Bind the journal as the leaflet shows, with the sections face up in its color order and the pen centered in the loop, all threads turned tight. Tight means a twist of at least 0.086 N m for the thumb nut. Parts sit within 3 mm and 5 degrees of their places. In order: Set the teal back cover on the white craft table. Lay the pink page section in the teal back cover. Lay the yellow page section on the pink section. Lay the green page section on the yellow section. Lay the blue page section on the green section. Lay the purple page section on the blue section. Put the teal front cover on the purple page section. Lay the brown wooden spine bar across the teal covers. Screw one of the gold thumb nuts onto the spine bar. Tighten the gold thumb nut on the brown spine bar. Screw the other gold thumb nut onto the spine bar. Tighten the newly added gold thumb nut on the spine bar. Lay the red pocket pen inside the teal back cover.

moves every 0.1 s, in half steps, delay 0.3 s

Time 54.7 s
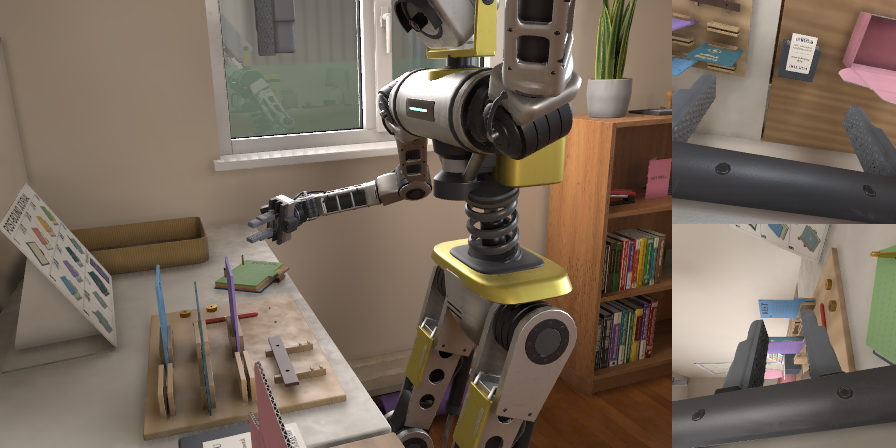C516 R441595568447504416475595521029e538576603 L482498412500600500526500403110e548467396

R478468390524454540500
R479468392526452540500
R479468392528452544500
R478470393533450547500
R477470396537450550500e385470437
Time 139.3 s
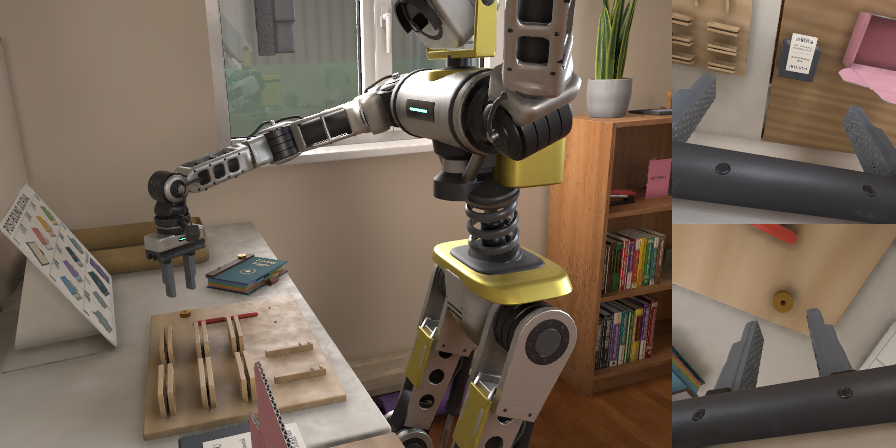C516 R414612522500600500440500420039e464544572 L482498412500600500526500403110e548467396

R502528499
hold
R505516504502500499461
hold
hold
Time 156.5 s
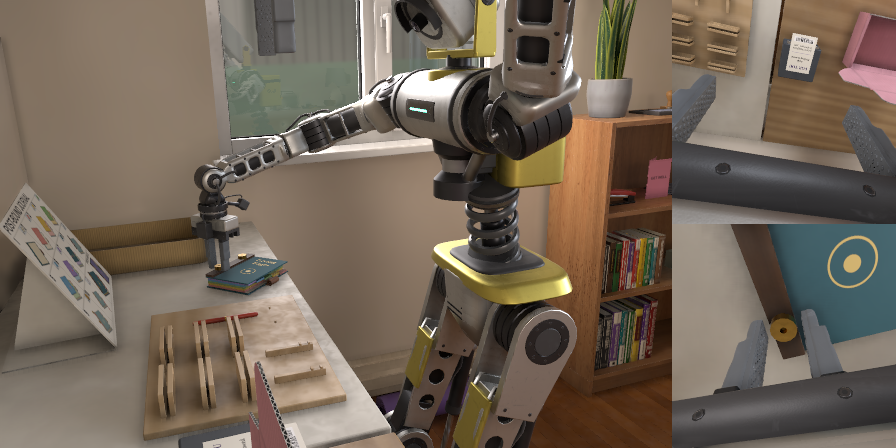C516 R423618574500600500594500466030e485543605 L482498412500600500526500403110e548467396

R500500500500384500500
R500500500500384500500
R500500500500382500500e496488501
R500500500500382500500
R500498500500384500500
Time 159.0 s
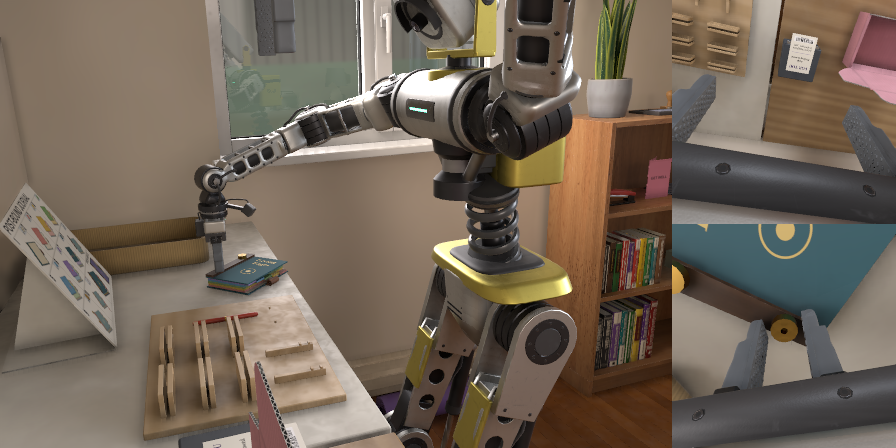C516 R423618574500600500524500403030e483539605 L482498412500600500526500403110e548467396

hold
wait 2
R500500500500550500500
R500500500500600500500
R500500500500616500500
R498500501500616500500
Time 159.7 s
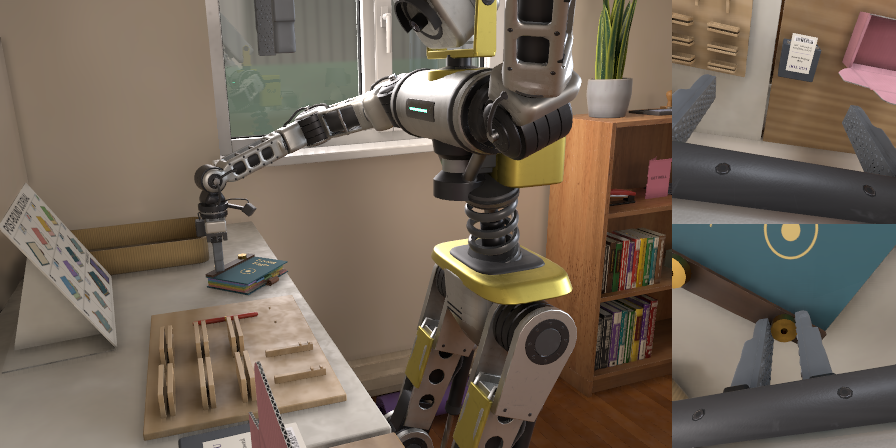C516 R423618574500600500510500401021e483539605 L482498412500600500526500403110e548467396

R498500501500616500500e497494499
R500500500500616500500
R500500500500618500500
R500500500500618500500
R500500500500616500500
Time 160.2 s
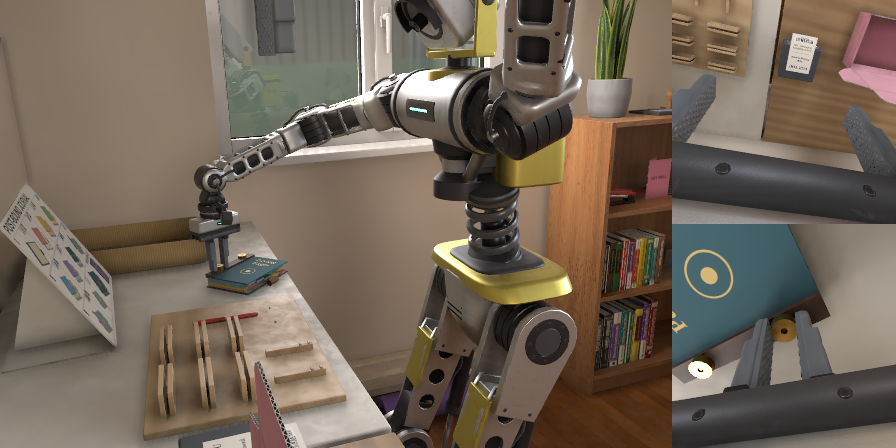C516 R423618574500600500416500446021e483539605 L482498412500600500526500403110e548467396

R500500500500616500500
R501500502500618500500
R501500502500618500500
R503500501500616500500
R502500499500616500500
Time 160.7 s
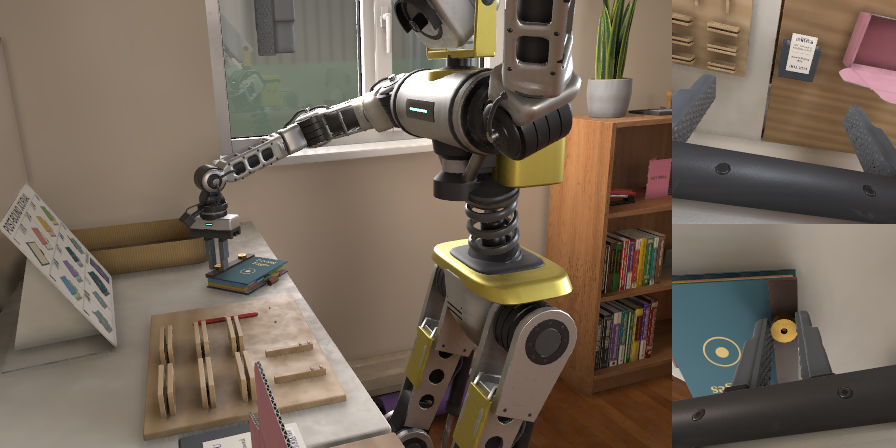C516 R423618574500600500409500542021e483540605 L482498412500600500526500403110e548467396

R500500500500616500500
R500500500500616500500
R500500500500618500500
R500500500500618500500e497498499
R499500498500616500500
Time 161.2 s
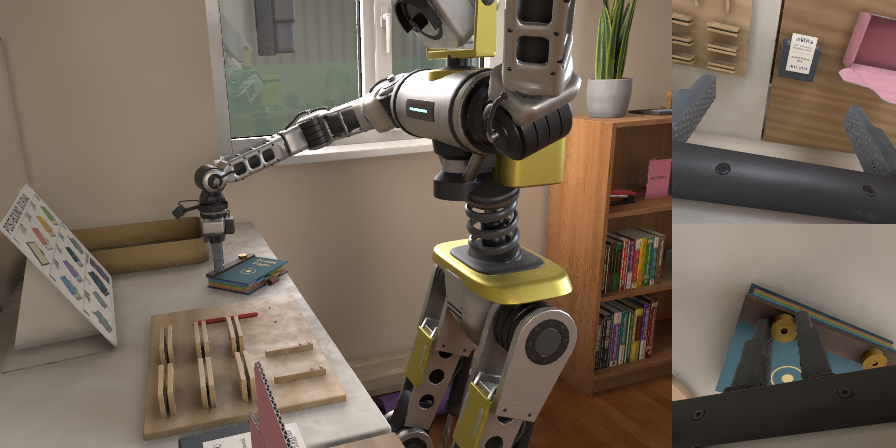C516 R423618574500600500498500600021e484541605 L482498412500600500526500403110e548467396

R501500497500616500500
R501500497500616500500
R500500500499616498500
R499500498499618498500
R499500498500618500500
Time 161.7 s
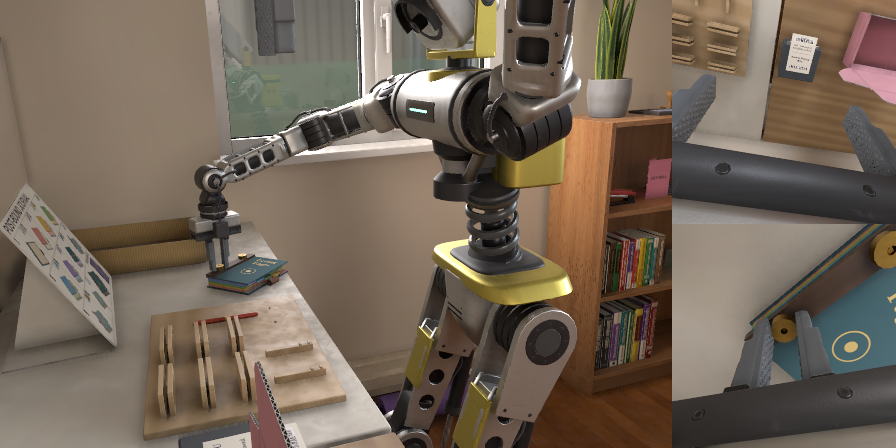C516 R423618574500600500589500546021e484541605 L482498412500600500526500403110e548468396

R500500500500616500500
R500500500500608500500
R500500500500568500500
R498500501500524500500
hold
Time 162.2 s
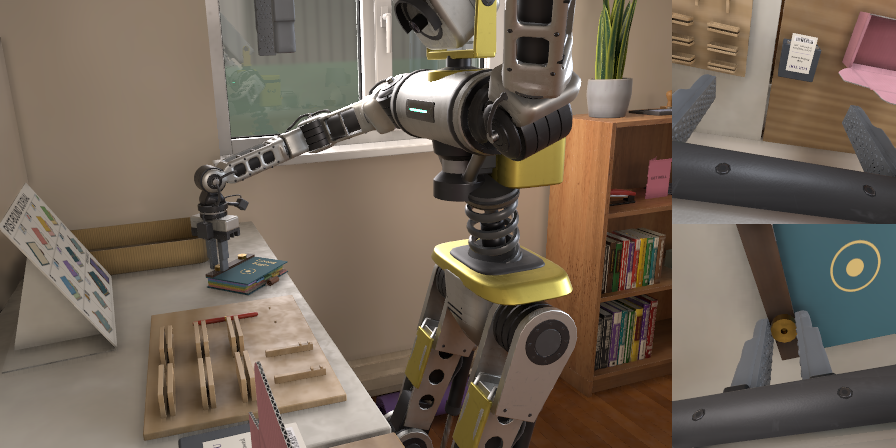C516 R423618574500600500575500434021e485543605 L482498412500600500526500403110e548468396

hold
R500500500500500500510
hold
hold
hold
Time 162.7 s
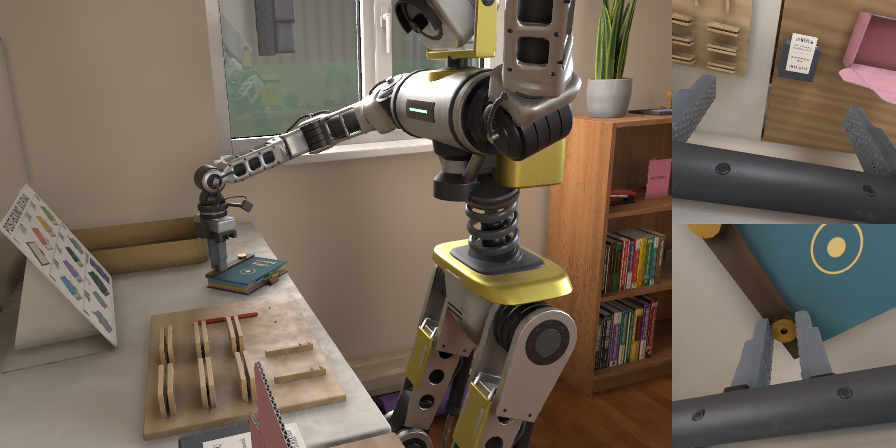C516 R423618574500600500568500427021e485543605 L482498412500600500526500403110e548468396

R500500500500472500500
R500500500500426500500
R500500500500394500500e498490501
R501500502500384500500
R500500500498384501500
R500500500500384500500
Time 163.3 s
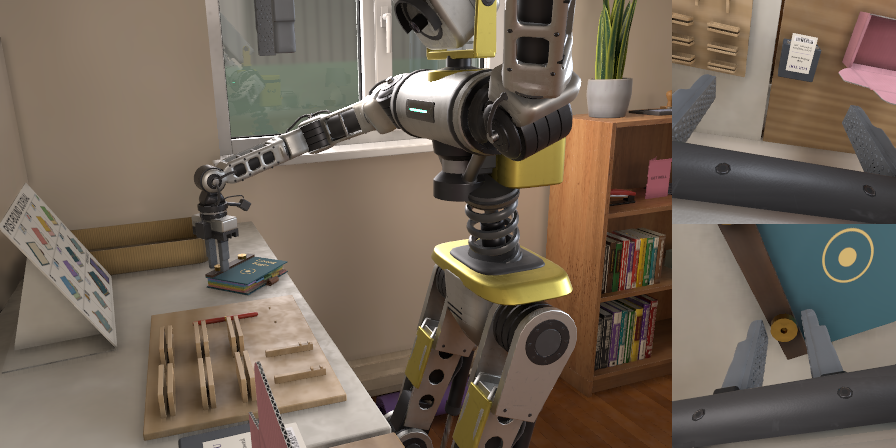C516 R423618574500600500590500456031e484543605 L482498412500600500526500403110e548467396

R500500500500384500500
R500500500500384500500
R500500500500382500500
R500500500500382500500
R500500500500384500500
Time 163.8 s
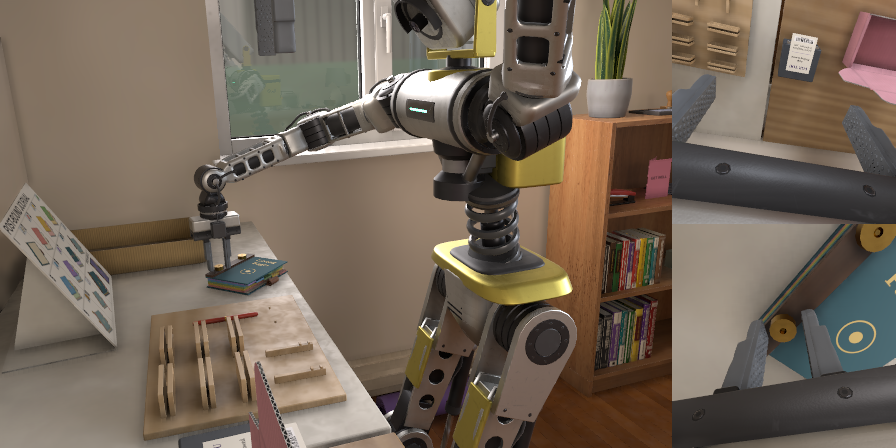C516 R423618574501600500579500561031e484542605 L482498412500600500526500403110e548467396

R500500500498384501500
R500500500498384501500
R500500500500384500500e498488501
R500500500500382500500
R497500499500382500500
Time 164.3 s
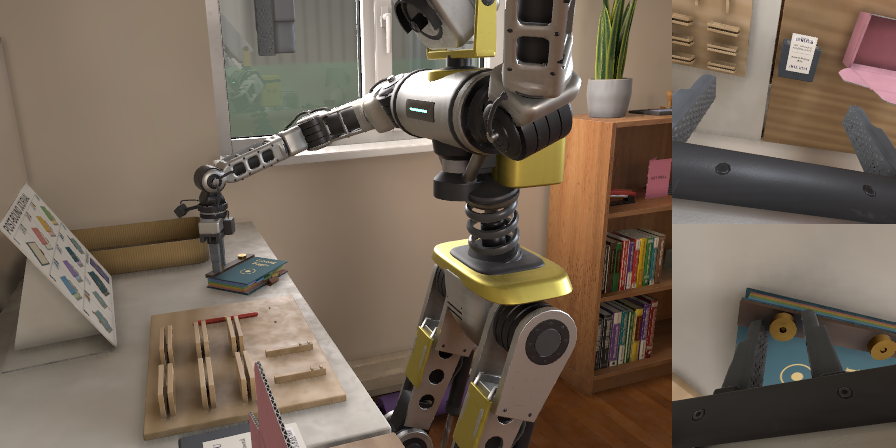C516 R423618574500600500481500598031e484541605 L482498412500600500526500403110e548467396

R500500500500384500500
R500500500500384500500
R500500500500384500500
R500500500500384500500
R500500500500382500500
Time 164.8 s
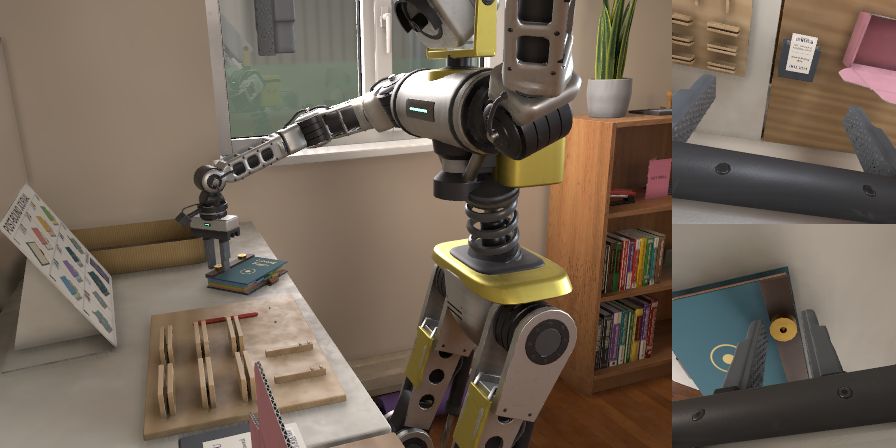C516 R423618574500600500407500536031e483540605 L482498412500600500526500403110e548467396

R500500500500382500500
R500500500500384500500
R500500500500384500500
R500500500500384500500
R500500500500384500500
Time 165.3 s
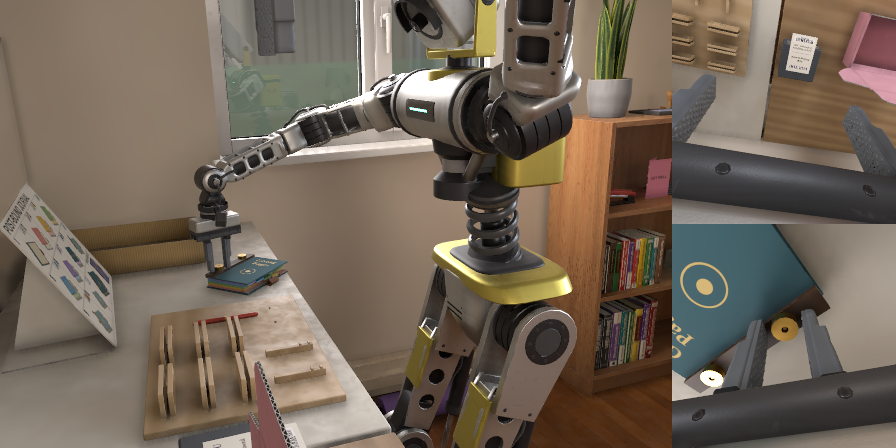C516 R423618574500600500434500425031e483539605 L482498412500600500526500403110e548467396

R500500500500410500500
R500500500500456500500
R500500500500488500469
hold
hold
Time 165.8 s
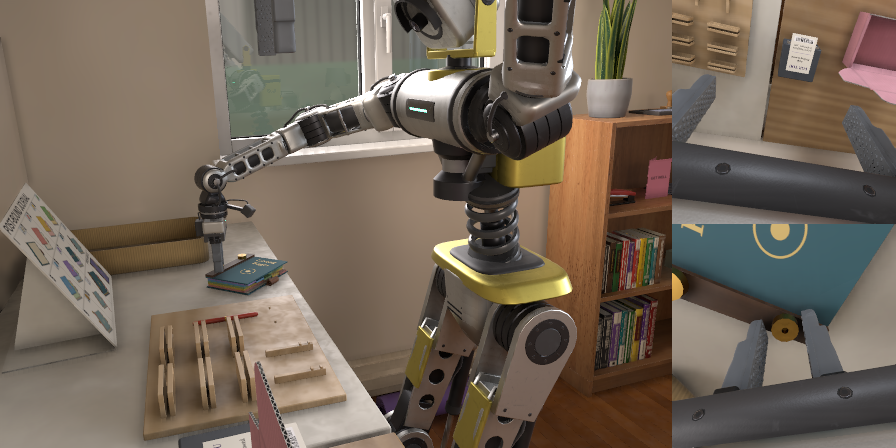C516 R423618574500600500523500403031e483539605 L482498412500600500526500403110e548467396

hold
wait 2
R500500500500550500500e497494499
R500500500500600500500
R500500500500616500500
R500500500500616500500
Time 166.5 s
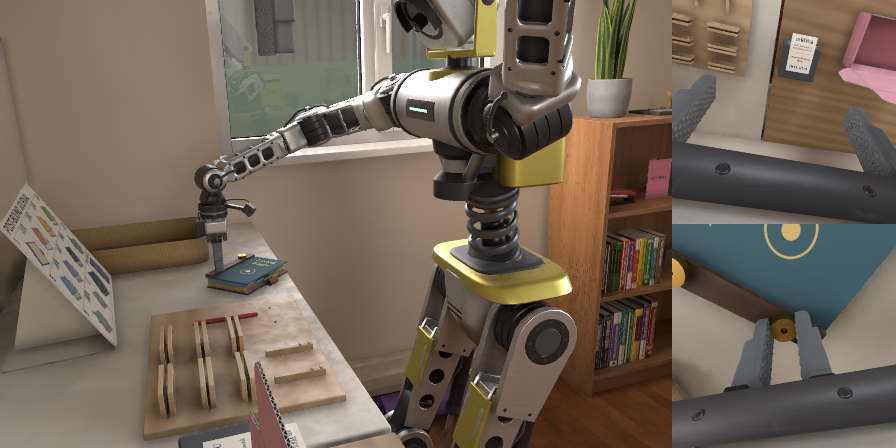C516 R423618574500600500525500403020e483539605 L482498412500600500526500403110e548467396

R500500500500616500500
R500500500500616500500
R500500500500616500500
R501500502500618500500
R501500502500618500500
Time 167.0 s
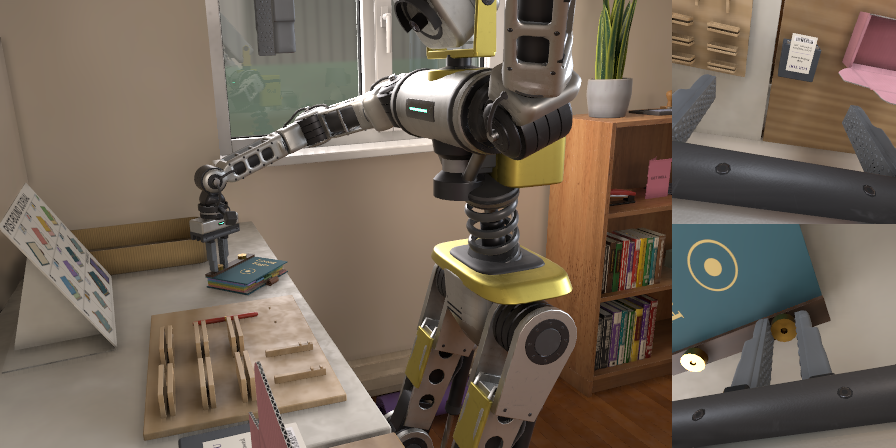C516 R423618574500600500430500429020e483539605 L482498412500600500526500403110e548467396

R500500500500616500500
R500500500500616500500e500498500
R500500500500618500500
R500500500500618500500
R502500499500616500500
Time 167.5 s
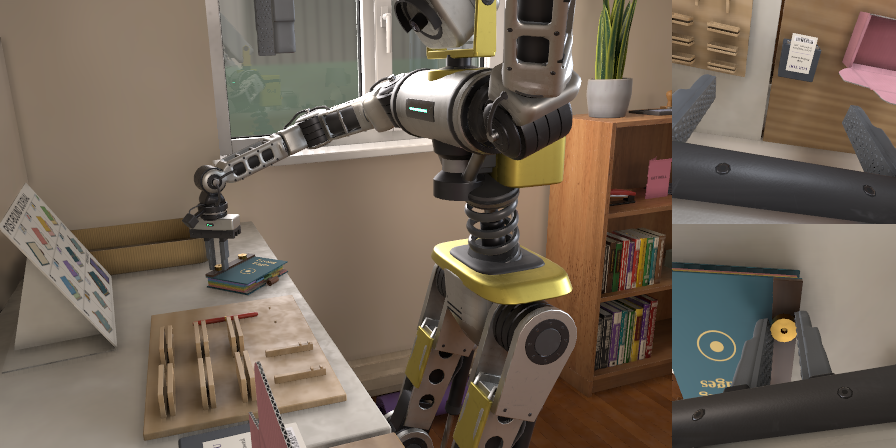C516 R423618574500600501405500532020e484540605 L482498412500600500526500403110e548467396

R502500499500616500500
R502500499500616500500
R500500500500616500500
R500500500500616500500
R500500500500618500500
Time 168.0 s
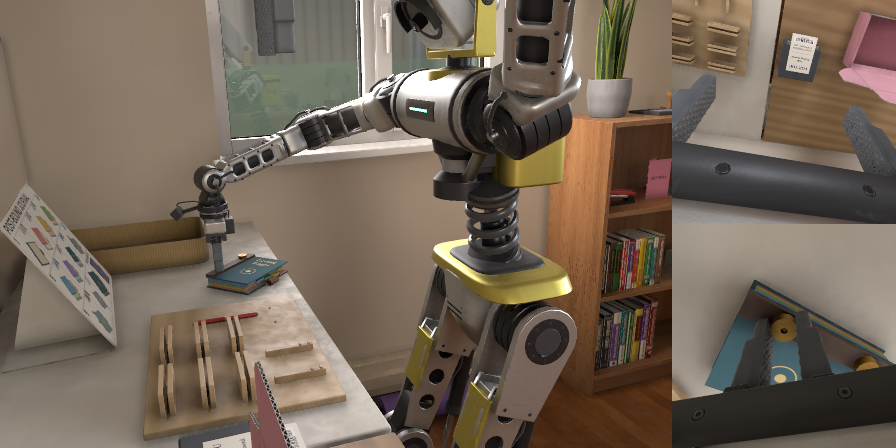C516 R423618574500600500487500599020e484541605 L482498412500600500526500403110e548467396

R500500500500618500500e501496502
R500500500500616500500
R500500500500616500500
R500500500500618500500
R499500498500618500500
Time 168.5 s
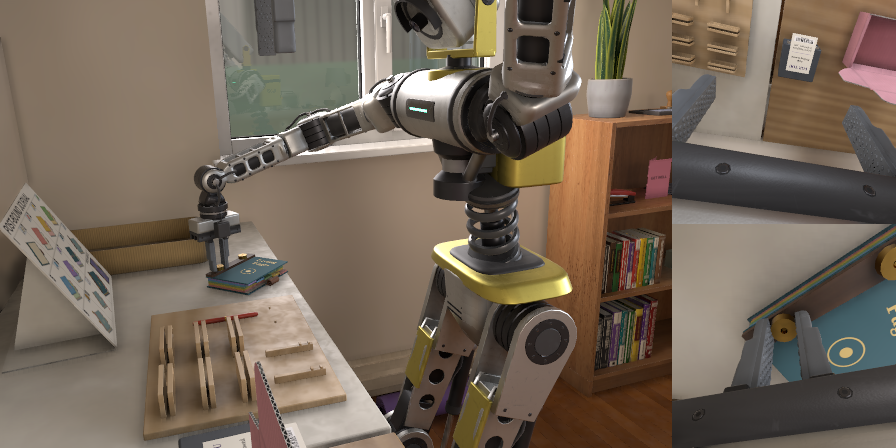C516 R423618574500600500589500546020e484542605 L482498412500600500526500403110e548467396

R499500498500616500500
R499500498500608500500
R499500498500568500500
R500500500
hold
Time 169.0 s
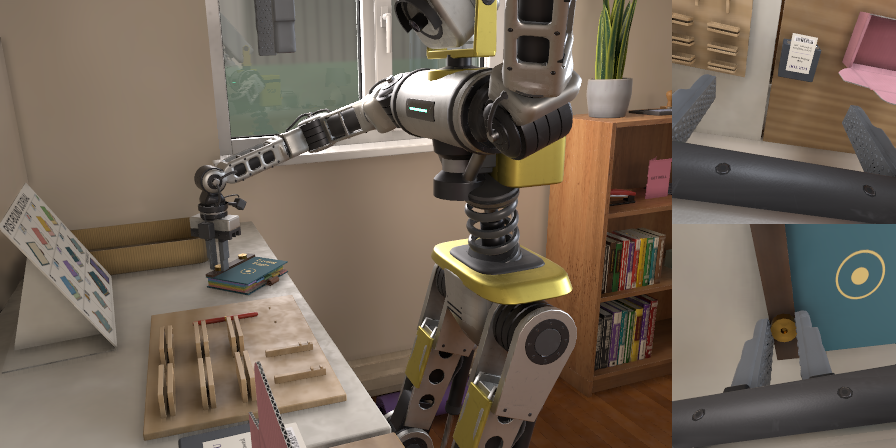C516 R423618574500600500581500442020e485543605 L482498412500600500526500403110e548467396

R500500500500500500500
hold
R500500500500500500510
hold
hold
hold
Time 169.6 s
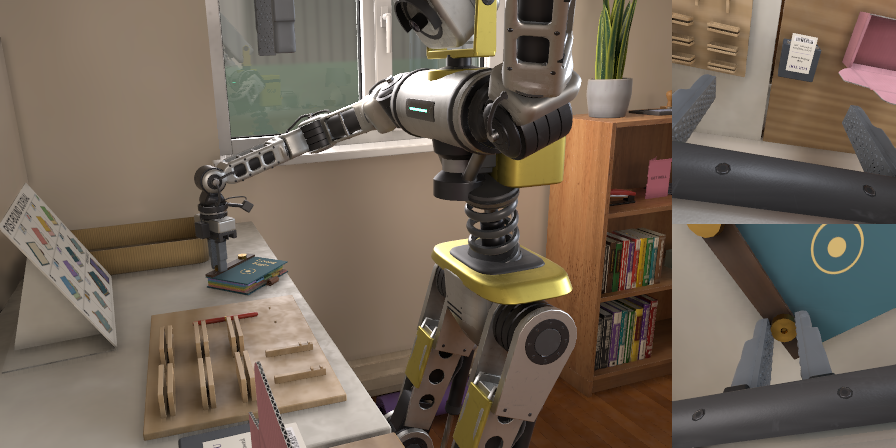C516 R423618574500600500568500427028e485543605 L482498412500600500526500403110e548467396

R500500500500492500500
R500500500500450500500
R500500500500406500500
R500500500500388500500
R501500502500384500500
